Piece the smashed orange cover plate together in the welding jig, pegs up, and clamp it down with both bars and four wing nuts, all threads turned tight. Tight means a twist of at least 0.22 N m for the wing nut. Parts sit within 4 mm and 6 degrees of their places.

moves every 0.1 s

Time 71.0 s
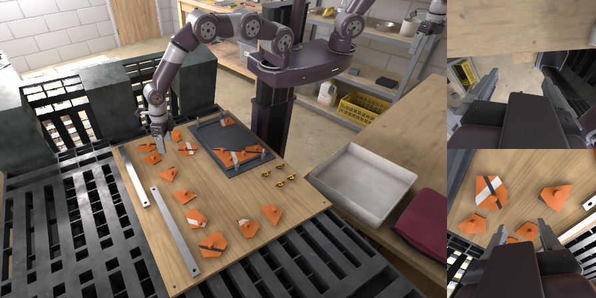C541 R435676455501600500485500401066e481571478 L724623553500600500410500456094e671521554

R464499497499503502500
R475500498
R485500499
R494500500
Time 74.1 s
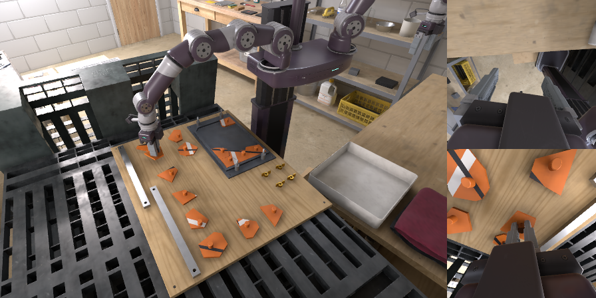C541 R428682455499600501473500404015e479582478 L724623553500600500410500456094e671521554

R545492513500523499500
R557498516500529499500
R565499519500533499500
R570499520500535499500
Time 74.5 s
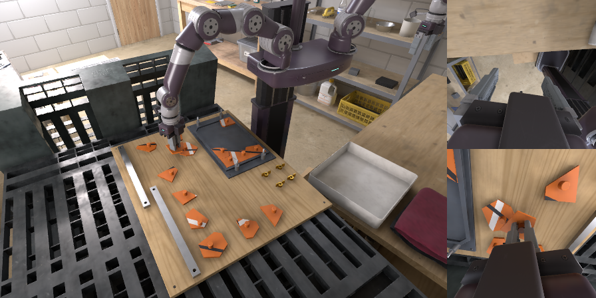C541 R450681460498600500438499422015e485565478 L724623553500600500410500456094e671521554

R572499520500537498500
R573499520500537498500
R572500519500537499500
R566500517500533499500
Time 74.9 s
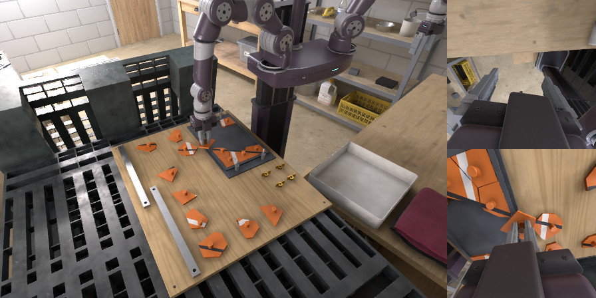C541 R481681467499600500407499464015e495556476 L724623553500600500410500456094e671521554

R559499516500530499500e534496502 Le499498499
R556499516500529498500e547500514 Le501499499
R558500516500529499500
R557503515499528499500
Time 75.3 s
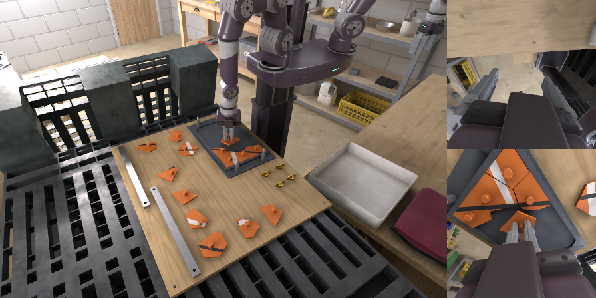C541 R505681473499600500400499507015e513555479 L724623553500600500410500456094e671521554

R548507513499524499500
R536510510499519498500
R524509507500513498500
R514507504500507499500
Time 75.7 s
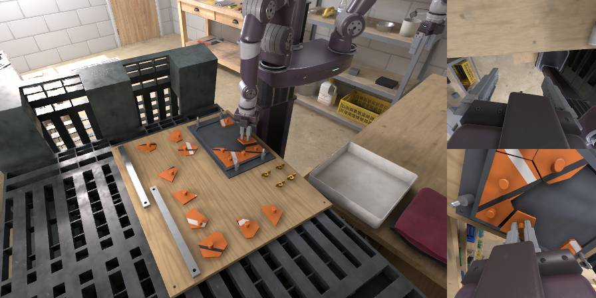C541 R521684476500600500406500535015e527558484 L724623553500600500410500456094e671521554

R506503502
hold
hold
hold
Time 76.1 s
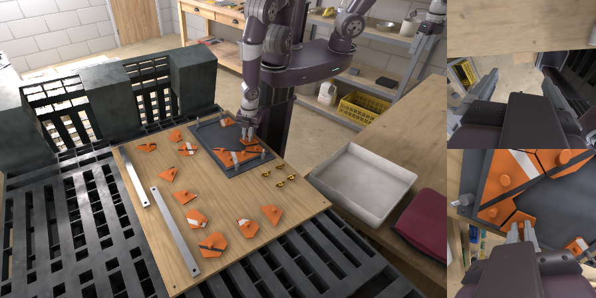C541 R522685476500600500407500537015e529559485 L724623553500600500410500456094e671521554

hold
hold
hold
hold
R501499501
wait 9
R500501501499501500500
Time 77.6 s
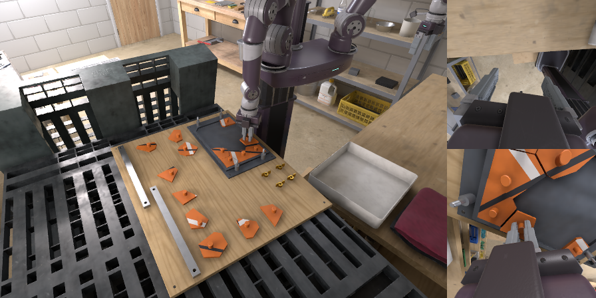C541 R523685476500600500407500537015e529559484 L724623553500600500410500456094e671521554

R500503501
R501505501
R501507501
R501505501e496505494 Le500500499
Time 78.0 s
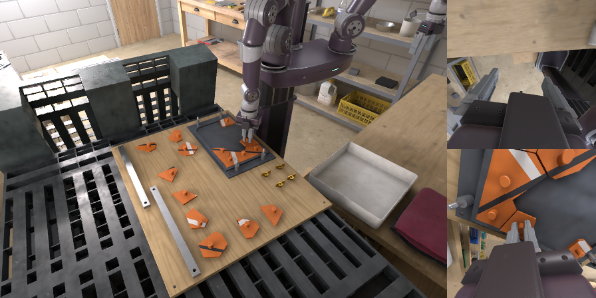C541 R522688476500600499407500537015e529562485 L724623553500600500410500456094e671521554

R503502501e495502492 Le503496499
Re494500488
R503502502
Re498501497 Le500500499
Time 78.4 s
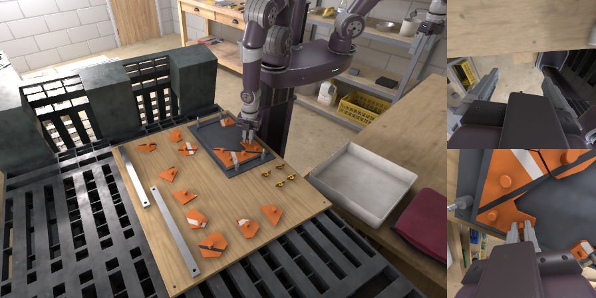C541 R523688476500600499407500537015e529562484 L724624553500600500410500456094e671521554

Re495499494 Le502497499
R501499502500500499500e493499491 Le505493499
Re493500490 Le506494499
Re494500492 Le505494499
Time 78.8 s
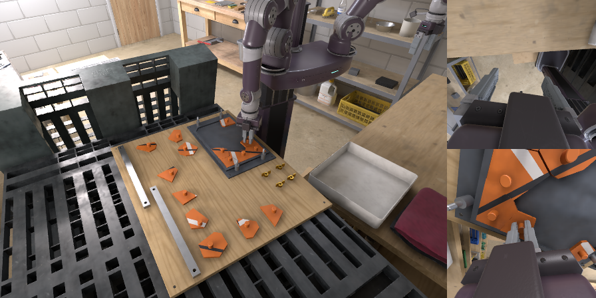C541 R523688476500600499407501537015e529562484 L723623553500600500410500456094e670522554

Re496500493 Le505494499
hold
hold
R501499501500500500510
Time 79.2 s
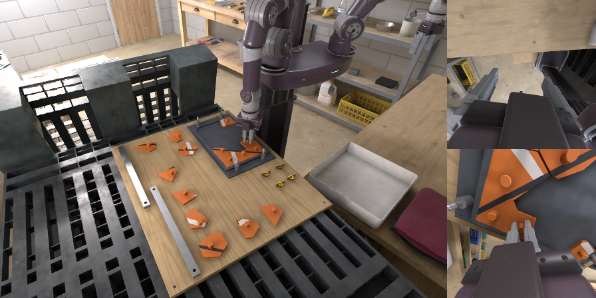C541 R523688476500600499407501537015e529562484 L724623553500600500410500456094e670522554

R501499501500500500508
hold
R500500502
hold
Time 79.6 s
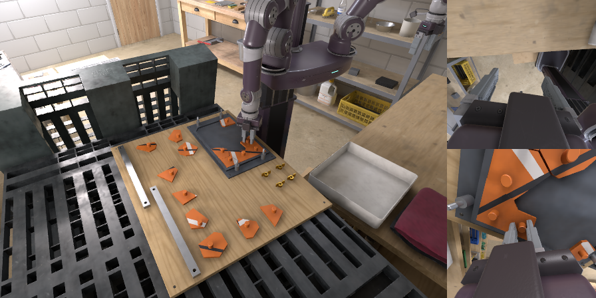C541 R523688476500600499407501537023e529562484 L724623553500600500410500456094e670522554

hold
hold
hold
R501491501
R501482500499500500500
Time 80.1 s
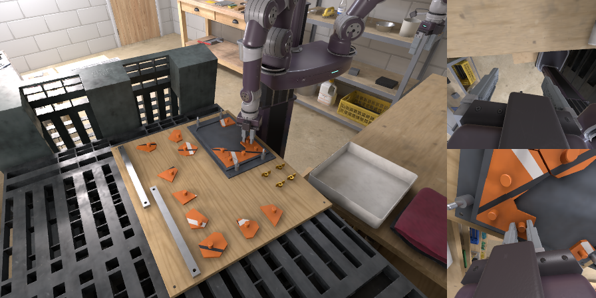C541 R523687476500600499407501537023e529561484 L724623553500600500410500456094e670522554

R501474496498500498500
R502472491498500496500
R504479480498500496500
R506489469498500496500
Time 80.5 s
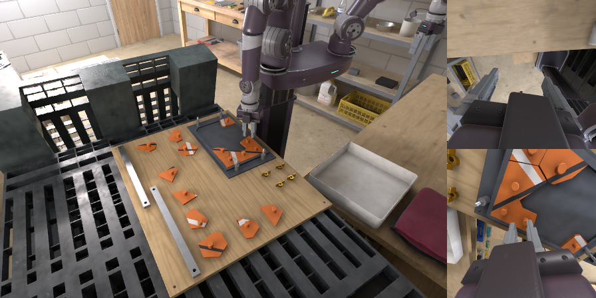C541 R524677471504600496407505537023e527551481 L724623553500600500410500456094e670522554

R508496456499499495500
R510499448499499495500
R510500450500500496500
R509499456500500498500
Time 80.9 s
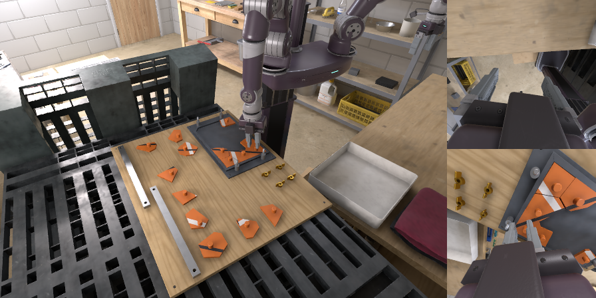C541 R527676454509599496408510537023e526550462 L724623553500600500410500456094e670522554

R507499461
R507499462500499500540
R507499463500499500540
R507500464500500501530
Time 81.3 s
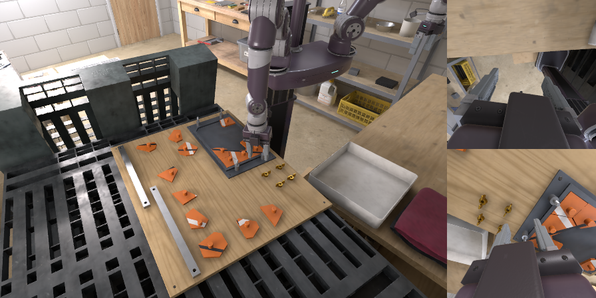C541 R530676435510599497407510536063e528551449 L724623553500600500410500456094e670522554

R507499464500500502500
R507498459500500502500
R510498446500500503500
R511499437500499503500
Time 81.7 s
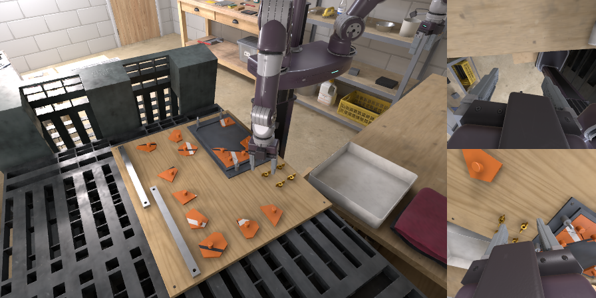C541 R532676416507600498407507536063e535555444 L724623553500600500410500456094e670522554

R511499436500499504500
R510499443500500504500
R509499455500500504500
R507499467499500503500
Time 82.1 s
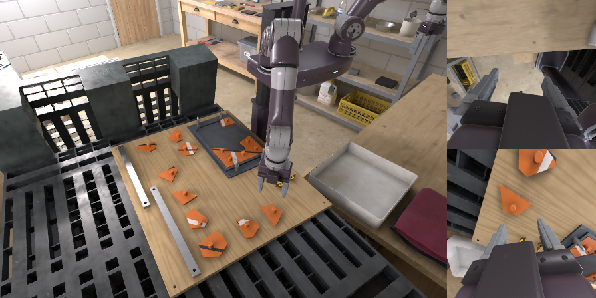C541 R536676392501600500406501535066e541566438 L724623553500600500410500456094e670522554

R505499478
R503499488
R502499496
hold
